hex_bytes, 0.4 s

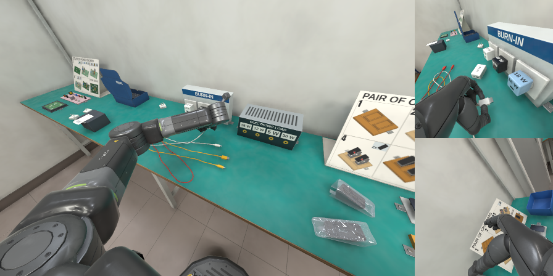R 485 75 205, 1 24 97, 98 18 -6, 96, tips 15 -12 123, 21 106 124, 4 106 125, -13 107 122, -28 104 102. L -14 445 559, 23 90 36, 85 0 -53, 4, tips 16 -33 106, 18 -59 109, 6 -45 63, -10 -43 56, -22 -42 51. Base. Head 28 37. Camera 507, -4 68 73, 100 6 0

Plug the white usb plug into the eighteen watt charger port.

8008008008008008000008008008008008008008008008008008008008008008009017F289282B7FC797FFF800800800800800800800800800800800800800800800800800800800800
